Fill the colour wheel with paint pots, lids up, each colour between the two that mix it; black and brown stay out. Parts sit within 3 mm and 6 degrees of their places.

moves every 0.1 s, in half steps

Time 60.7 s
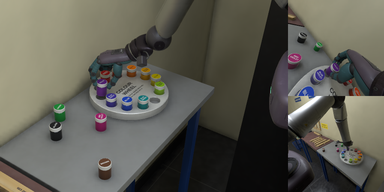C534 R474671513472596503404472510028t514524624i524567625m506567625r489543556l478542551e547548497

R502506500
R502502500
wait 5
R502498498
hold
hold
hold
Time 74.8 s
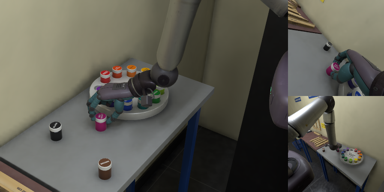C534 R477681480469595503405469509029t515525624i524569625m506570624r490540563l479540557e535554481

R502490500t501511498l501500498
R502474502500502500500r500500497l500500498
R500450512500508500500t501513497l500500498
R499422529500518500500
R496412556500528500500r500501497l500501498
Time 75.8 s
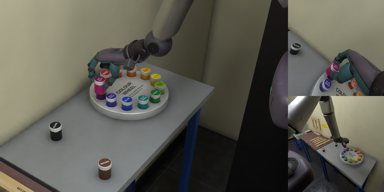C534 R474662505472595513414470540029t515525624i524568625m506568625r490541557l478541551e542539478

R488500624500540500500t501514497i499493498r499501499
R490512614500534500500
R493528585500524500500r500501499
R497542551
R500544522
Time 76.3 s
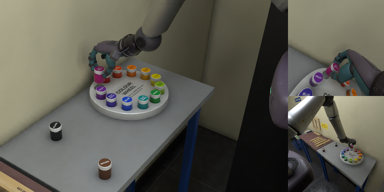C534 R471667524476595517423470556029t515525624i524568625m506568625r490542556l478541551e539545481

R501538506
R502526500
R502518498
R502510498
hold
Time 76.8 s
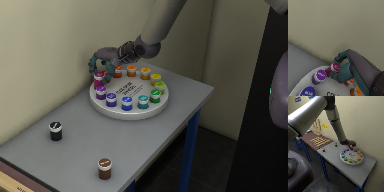C534 R471672524476595517423470556029t515525624i524568625m506568625r490543556l478541551e537550482

R502502500
hold
hold
hold
R502500502500500498500
R500504502497502494500
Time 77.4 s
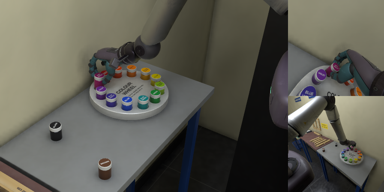C534 R471672525476596517423470556029t515525624i524568625m506568625r490543556l478541551e537551482

R500514502
R500524500
R502526500
R502520502
hold
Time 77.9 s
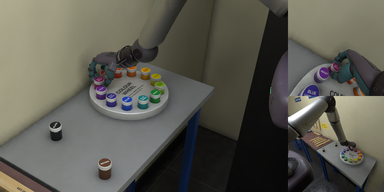C534 R471677525478596516423473557029t515525624i524568625m506568625r490543556l478541551e535554482

hold
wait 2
R502500500t501507498i500497499m500497499
R502502500t500499500i500499500m500499500
Rt500498500i500502500m500502500
R502498500t500496500i500504500m500505500
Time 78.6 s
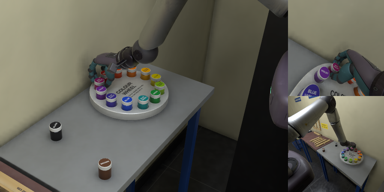C534 R471677525478596516423473557032t515522624i524569625m506570625r490543556l478541551e535555482

R502484500i500504500
R506462499t500499500i500501500m500501500r500500501
R520430498t500489500i500511500m500511500r500497503l501498503
R540410497t500481500i500520500m500519500r500498506l501498505
R572410495t500483500i500518500r500499504l500499504
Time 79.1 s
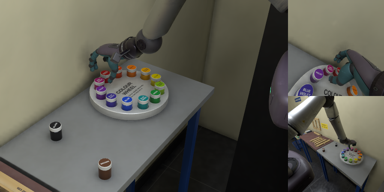C534 R475667524478596517423472557064t515508624i524586626m507586625r490540560l479539555e539547481

R603424494r500500503l500500502
R623442492r500500502l500500502
R632456490
R636464490r500500502
R636472490r500500502l500500502
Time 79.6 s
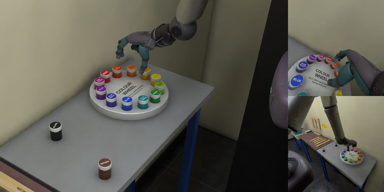C534 R499656523478596517423472557075t515502624i524592625m507592625r490540563l478539557e552531484

R624476490r500500502
R608482491r500500502
R582486493l501500501
R556492496
R532496498
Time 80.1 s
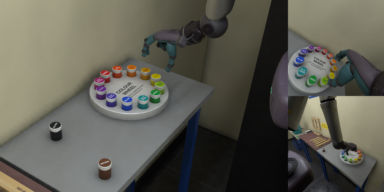C534 R518653522478596517423472557075t515502624i524592625m507592625r490540566l479539559e561525488

hold
R506498499
hold
hold
hold
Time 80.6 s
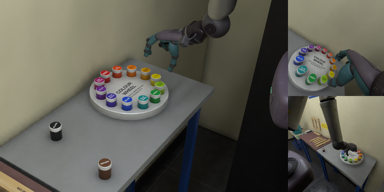C534 R519653522478596516423473557075t515502624i524592625m507592625r490540566l479539559e562524488

hold
hold
hold
hold
hold
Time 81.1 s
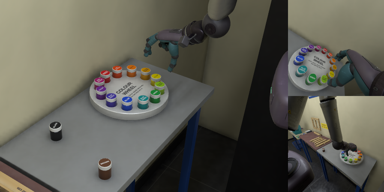C534 R519653522478596516423473557075t515502624i524592625m507592625r490540566l479539559e562524488

done
